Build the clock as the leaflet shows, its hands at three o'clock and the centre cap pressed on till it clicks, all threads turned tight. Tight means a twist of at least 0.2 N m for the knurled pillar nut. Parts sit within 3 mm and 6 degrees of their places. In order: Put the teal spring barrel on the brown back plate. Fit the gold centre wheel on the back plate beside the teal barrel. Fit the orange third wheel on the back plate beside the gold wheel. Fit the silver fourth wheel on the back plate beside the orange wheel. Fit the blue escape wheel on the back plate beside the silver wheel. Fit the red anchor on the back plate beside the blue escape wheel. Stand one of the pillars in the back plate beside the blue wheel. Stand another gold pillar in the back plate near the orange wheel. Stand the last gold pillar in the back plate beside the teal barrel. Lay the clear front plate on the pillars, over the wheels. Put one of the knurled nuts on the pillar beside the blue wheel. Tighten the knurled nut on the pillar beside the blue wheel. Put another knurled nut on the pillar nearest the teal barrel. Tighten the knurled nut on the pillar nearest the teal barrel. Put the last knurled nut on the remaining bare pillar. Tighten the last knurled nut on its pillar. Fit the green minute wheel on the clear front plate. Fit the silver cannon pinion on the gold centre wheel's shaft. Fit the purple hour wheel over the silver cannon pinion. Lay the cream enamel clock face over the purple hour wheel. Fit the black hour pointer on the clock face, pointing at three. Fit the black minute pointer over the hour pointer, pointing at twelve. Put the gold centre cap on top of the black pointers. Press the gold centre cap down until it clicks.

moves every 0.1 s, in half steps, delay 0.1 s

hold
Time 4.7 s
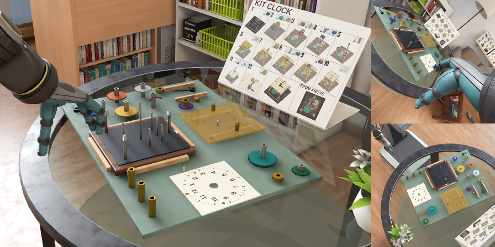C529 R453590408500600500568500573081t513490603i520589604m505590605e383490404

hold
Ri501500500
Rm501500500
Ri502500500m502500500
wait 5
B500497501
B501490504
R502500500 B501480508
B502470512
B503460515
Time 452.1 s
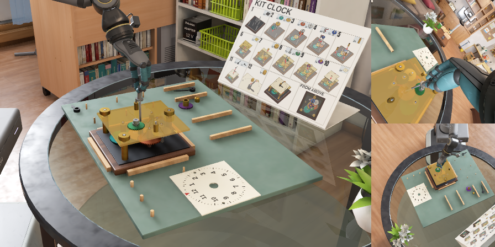C529 R472613504500600499567500425002t513531605i520546606m505546605e374558523

R500530498
R497538496
R497548496
R498554498
R500550498
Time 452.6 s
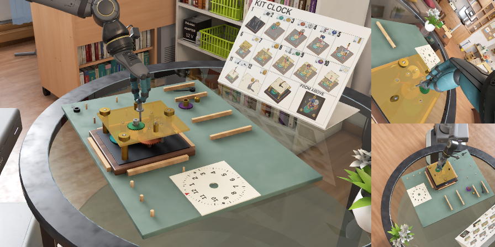C529 R471620504500600500567500426002t513531605i520546606m505546605e375558523

R500540500t503509497i499494498m500498499
R500524500
hold
hold
hold
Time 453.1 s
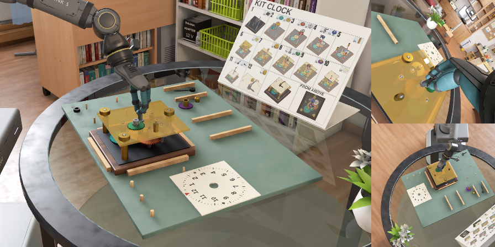C529 R471627504500600499567500426002t513532605i521546606m505546605e376559524

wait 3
Rt501504499i499497499m500499500
Rt499500500i500499500m500499500
Rt500499500i500501500m500501500
Rt500498500i500502500m500502500
Rt501498500i500503500m500503500
Rt501497500i500503500m500503500
Rt500492500i499509499m500509500
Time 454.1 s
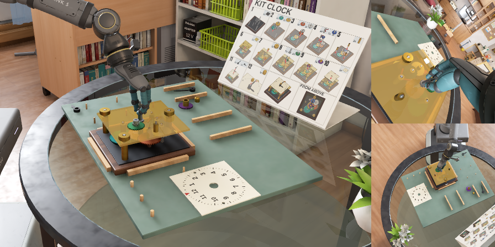C529 R471627504500600500567500426007t513529605i521549606m505548605e376559524

Rt500488500i499512499m500512500
Rt500491500
hold
hold
Rt500499500
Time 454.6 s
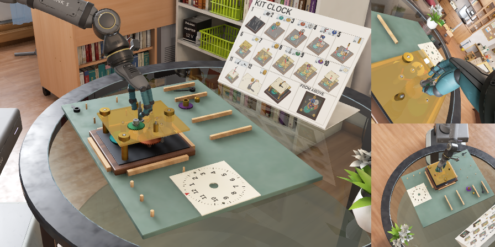C529 R471627504500600499567500426030t513518605i520561605m505561605e376559524

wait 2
R500486498
R500464498
R505444505500498500500
R511436518500494500500
R526452544500488500500
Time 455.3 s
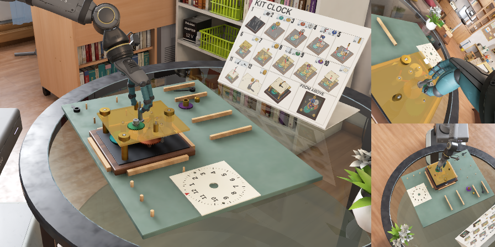C529 R471622504500600500567500426031t513518605i520561605m505561605e375558524

R541486576500480500500
R554520603500472502500
R561538613500468500500
R562546617502468500500
R562546617502468500500
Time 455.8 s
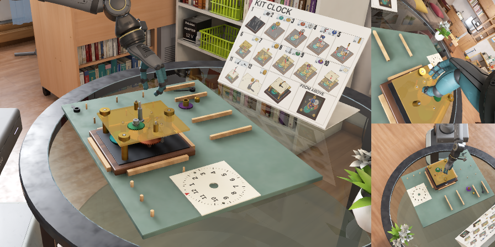C529 R479620520499600499577500436031t513518605i520561605m505561605e380562528

R562548617502468500500
R562548617502468500500
R562548615502468498500
R561546613502468498500
R553544597502472498500
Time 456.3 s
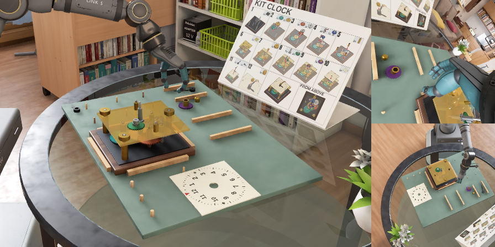C529 R494631547499600500591500458031t513518605i520561605m505561605e395576537

R538544571502480500500
R523534541502488500500
R511520518
hold
hold
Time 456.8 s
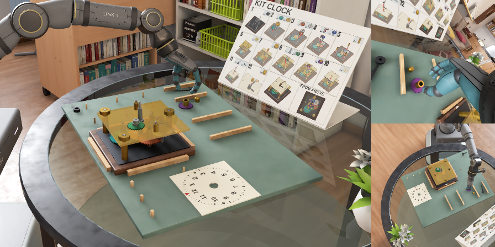C529 R500638559499600500595501469031t513518605i520561605m505561605e400585539

hold
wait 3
R502514498
R502528498498500498500
R501540496
R500538498
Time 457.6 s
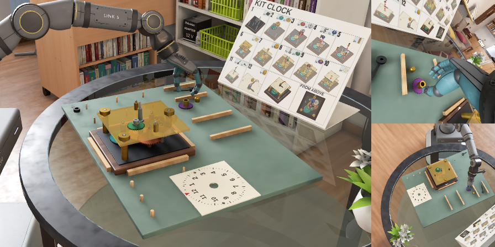C529 R500640559500600500595500469031t513518605i520561605m505561605e401585540

R500534498
R500530498
hold
hold
hold
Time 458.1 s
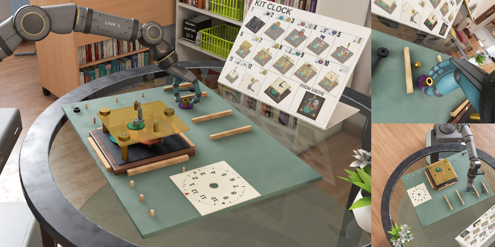C529 R500647559500600499595500469031t513518605i520561605m505561605e401587541

R500500498
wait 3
Rt500506500i500495500m500495500
hold
Rt500506500i500495500m500495500
Rt500505500i500495500m500495500
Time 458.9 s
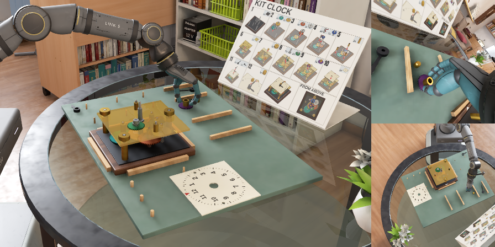C529 R500647559500600499595500469024t513521605i520558605m505557605e401586541

Rt500505500i500495500m500495500
Rt500505500i500495500m500495500
Rt500500499i500495500m500495500
Ri500499500m500495500
Rt500504499i499498499m500499499
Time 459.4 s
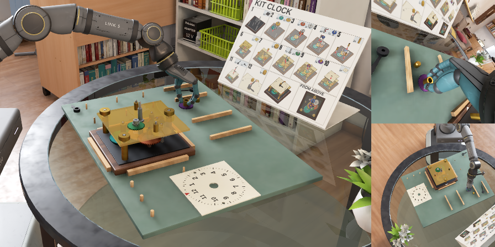C529 R500647559500600499595500469013t513525605i520552606m505550606e401586541

Rt500510498i499498499m500499499
Rt501513497i499496499m500499498
Rm500497499
R500496500t501509497i499495498
R502488500t501508498i499494498m499496498
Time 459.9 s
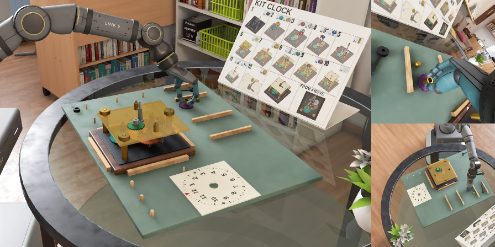C529 R500647559500600499595500469011t513528604i520553606m506551605e401586541

R502480500
R500470498
R500460498
R500450498
R494442489
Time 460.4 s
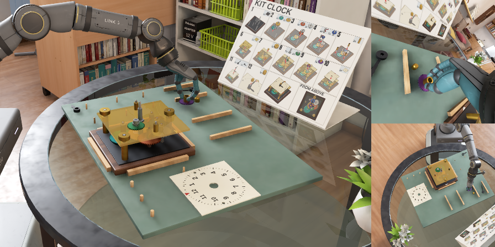C529 R500642559500600499595499469011t513528605i520552605m505550605e400585540

R485438470
R470436442
R456442416
R446444397
R441446388
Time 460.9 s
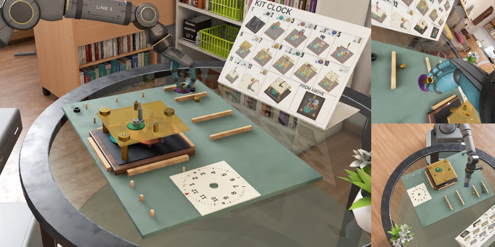C529 R497631551501600499595499469010t513528605i520552605m505550605e395576536

R440446384
R440448384
R441448386
R441448388m500498500
R441450388
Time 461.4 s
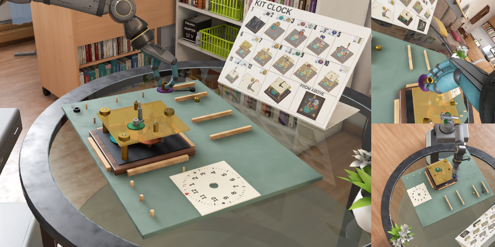C529 R484620528501600500595499469010t513528605i520552605m505550604e381561524

R441458388
R449474401
R461494425
R476506453
hold
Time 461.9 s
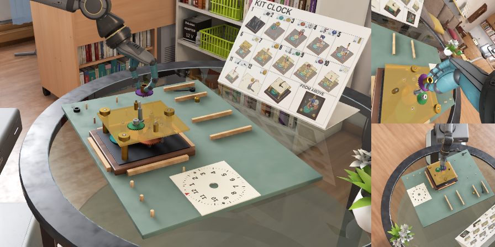C529 R473613506501600500595499469011t513528605i520552605m505550605e369555516

hold
hold
hold
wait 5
R500508498
R498518498
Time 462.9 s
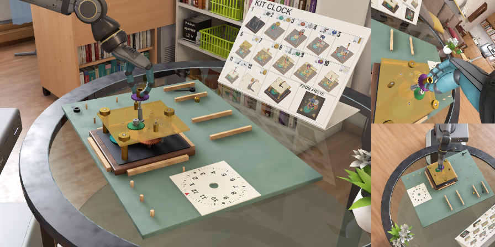C529 R471614503500600499595500469011t513528605i520552605m505550605e368555515

R498524498
R498524500
R500524500
R500526500
R500522498
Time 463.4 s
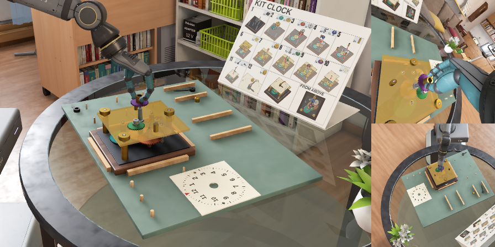C529 R471619503500600499595500469011t513528605i520552605m505550605e369555515

R500518498
Rm500497498
R500506500
hold
hold
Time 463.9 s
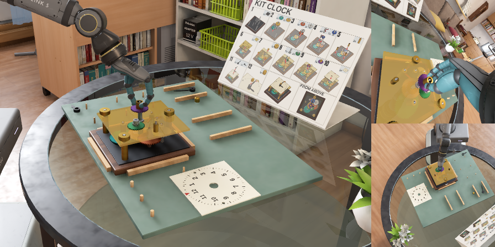C529 R471622503500600499595500469010t513528605i520552605m505550605e369555515

hold
hold
hold
R502518500
R500536500
R500544498
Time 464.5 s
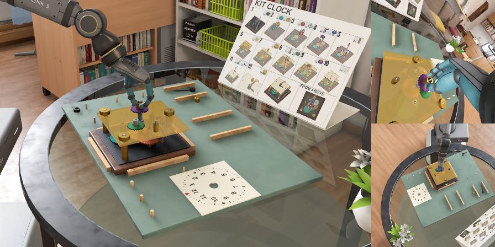C529 R471623503500600499595500469010t513528605i520552605m505550605e370555515

R500536498
R500520498
hold
hold
hold
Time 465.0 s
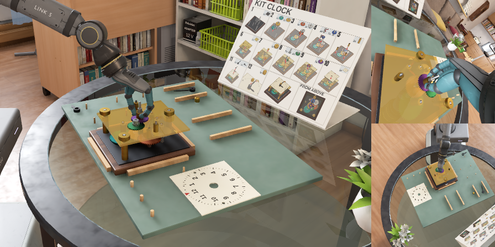C529 R471629503500600499595500469010t513528605i520552605m505550605e371556516

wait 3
Rt500504499i500497499m500499500
Rt500499500i500499500m500499500
Ri500501500m500501500
Rt500498500i500502500m500502500
Rt500498500i500503500m500503500
Rt500497500i500503500m500503500
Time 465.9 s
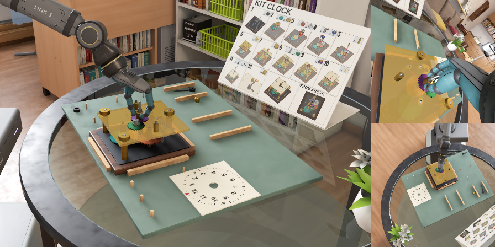C529 R471629503500600499595500469015t512525605i520554605m505552605e371556516

R502500500t500492500i500508500m500508500
Ri500506500m500508500
hold
hold
hold
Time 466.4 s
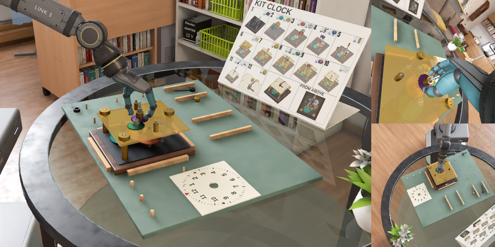C529 R471629503500600499595500469030t512518605i520561606m505561605e372556516

hold
R500490500
R500474500
R500452500
R500434500
R500430498
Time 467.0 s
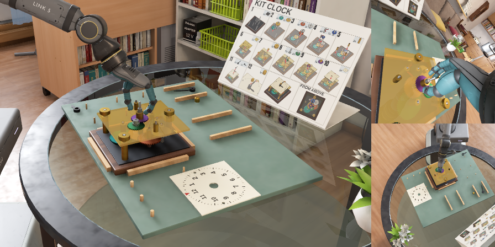C529 R471623503500600499595499469031t512518605i520561606m505561605e370555515

R500438498
R502456500
R502476500
hold
hold
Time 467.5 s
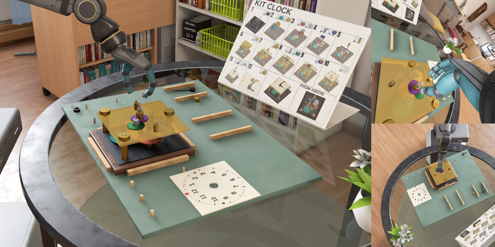C529 R471614503500600499595500469031t512518605i520561606m505561605e368555515

hold
B500499501
B500495504
B500489508
B500482513
B500475518
